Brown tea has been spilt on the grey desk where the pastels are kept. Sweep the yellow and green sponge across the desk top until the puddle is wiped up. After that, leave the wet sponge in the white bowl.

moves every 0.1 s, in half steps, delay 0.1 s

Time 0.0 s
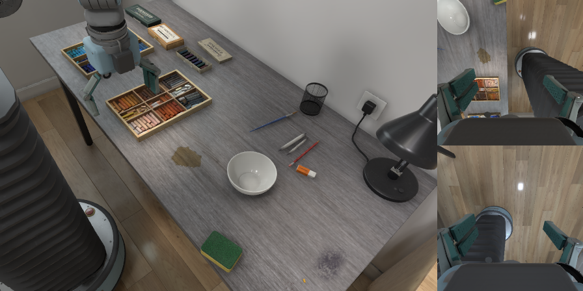C550 R379667259500600500424500435120e342628302 L456613374500600500424500435120e442519421

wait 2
L508496497496500498500
L524492491491502496500
L539488487484502492500
L553482485479502488500
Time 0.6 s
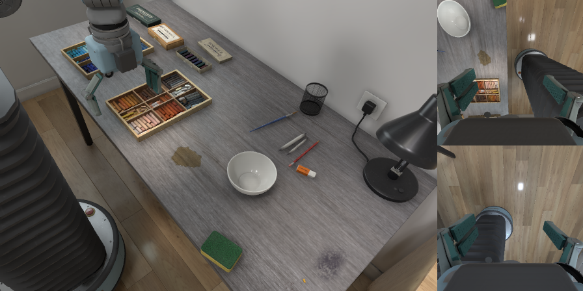C550 R379667259500600500424500435120e342628302 L460611373502600495423498436120e444522425

L567478483475500486500
L583474483471500482500
L596472487466498478500
L606472494465494475500
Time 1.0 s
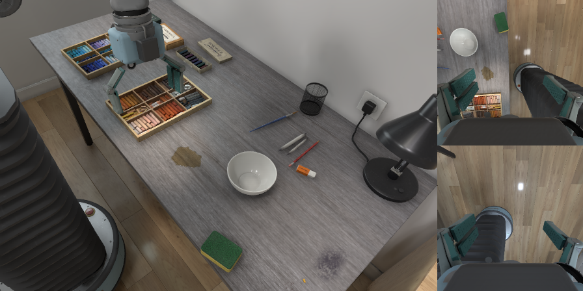C550 R379667259500600500424500435120e342628302 L475606369512596475422493437120e447534438

L612476501465490475500
L614486506465486475500
L617500510467484476500
L612518510472480480500e514636509
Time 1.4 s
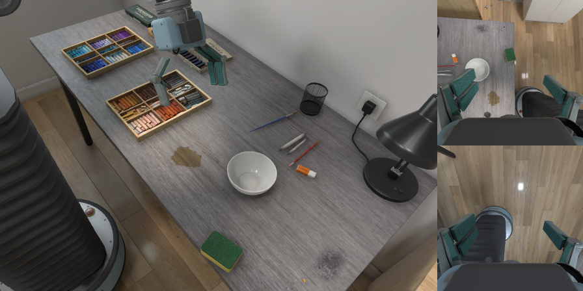C550 R379667259500600500424500435120e342628302 L499603370528583453425488434120e451560449

L609540508474478484500e515642487
L599562499479476488500
L581582487485474493500
L563598469492476498500
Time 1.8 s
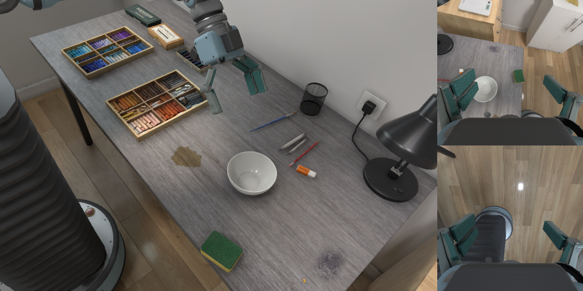C550 R379667259500600500424500435120e342629302 L521613371542571444434481427120e454591441

L541612449497480503500
L518622427502484510500
L493616411508490512500
L473610400512496512500
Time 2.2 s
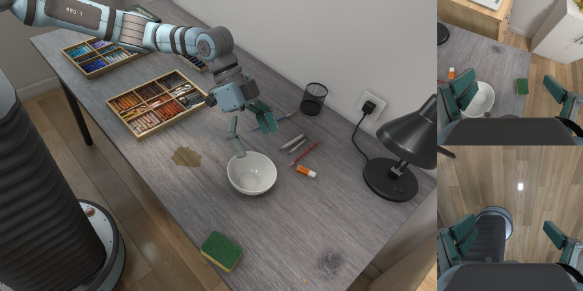C550 R379667259500600500424500435120e342629302 L528637359544573447444476421120e453611418

L459602398517500510500
L451592409524502509500
L451580429530502507500
L452568447531504505500
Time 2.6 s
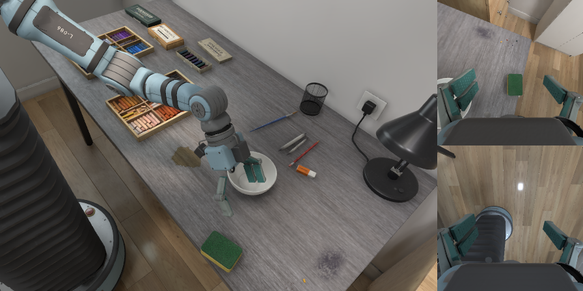C550 R379667259500600500424500435120e342628302 L519659339537583458445483418120e448618393

L459550466528504502500
L467538476522504499500
L478524486515502500500
L487512490509502500500
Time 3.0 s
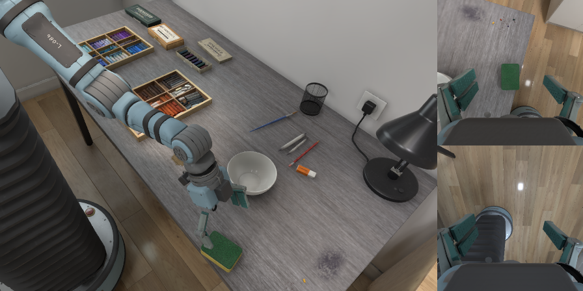C550 R379667259500600500424500435120e342628302 L512669332535590473443498418120e443619383

L495504497504500500500
L498500499
hold
hold
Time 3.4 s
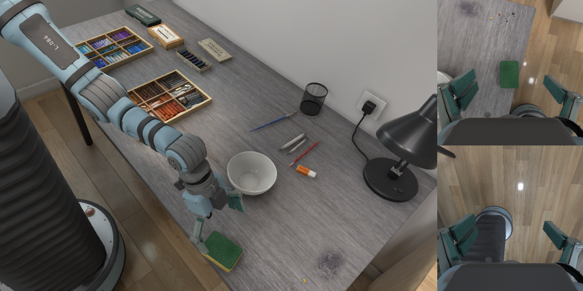C550 R379667259500600500424500435120e342628302 L510670331535591476443500418120e443619382

hold
R500508500e500508500 L499508502e500508500
R500524500e500524500 L499526502e500524500
R499542502e499540502 L500542500e500538500
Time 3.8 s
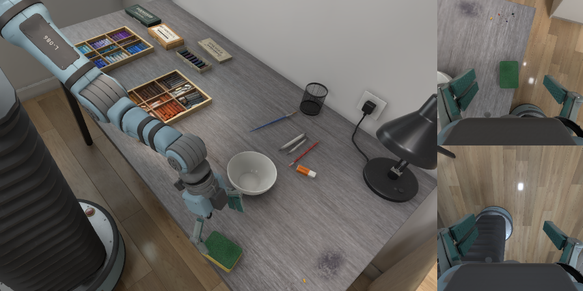C550 R379669259500600500424500435120e342630302 L510672331535591476443500418120e443621382

R500550500e499546502 L501550498e501544498
R500550500e499546502 L500548500e501544498
R500544500e500544500 L500542500e500542500
R500530500e501540498 L500530500e502542501
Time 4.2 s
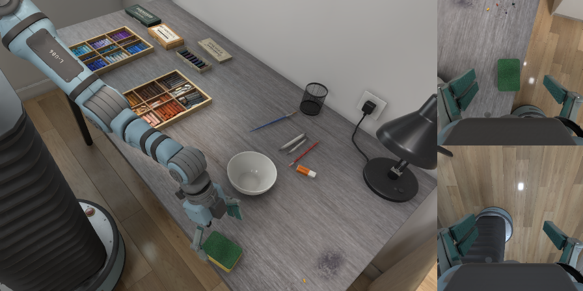C550 R379680259500600500424500435120e341640303 L510682331535591476443500418120e443630381

Re502524496 L500512500e502526501
hold
hold
hold
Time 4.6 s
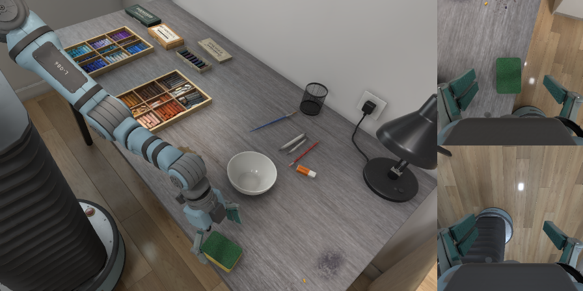C550 R379682259500600500424500435120e342643302 L511685331535591476443500418120e443634382

hold
L499518502500500500492
L501534503500500500480
L504544502
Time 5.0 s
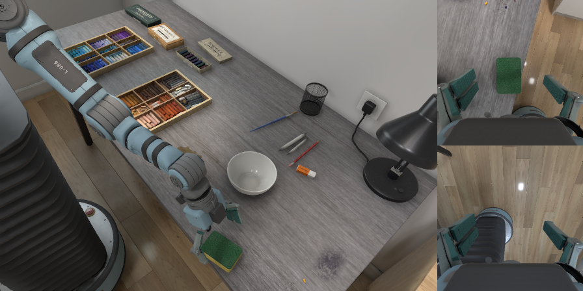C550 R379682259500600500424500435120e342643302 L510688331535591476443500418117e443633381

L504548502500500500481
L504544502
L501534503
L499520502
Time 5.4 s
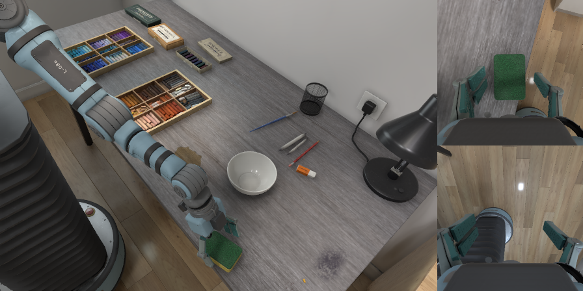C550 R379682259500600500424500435120e342643302 L511697331534591476443500418092e444631379

hold
hold
L500500500500500500460
L500500500500500500460
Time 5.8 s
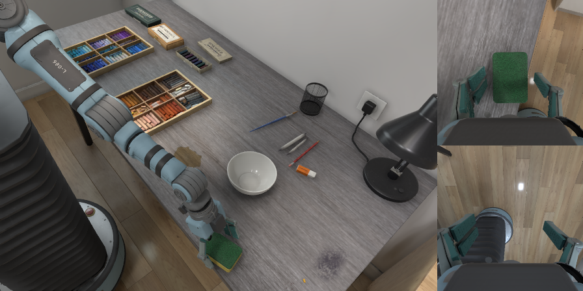C550 R379682259500600500424500435120e342643302 L511699332535591476443500418092e444631378

L500500500500500500460
L500500500500500500473
hold
hold
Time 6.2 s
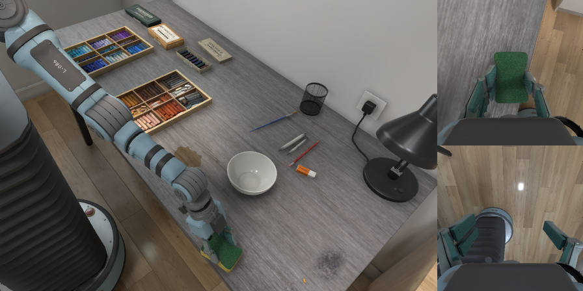C550 R379682259500600500424500435120e342643302 L511699332535591476443500418051e444631378

L499500502
L497486507
L492474512
L491466516
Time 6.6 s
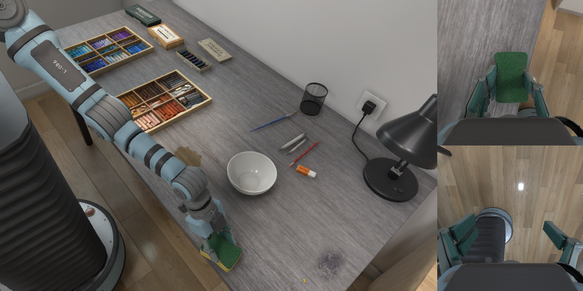C550 R379682259500600500424500435120e342643302 L511697332535591476443500418050e442634381

L492468516
L496480509
hold
hold
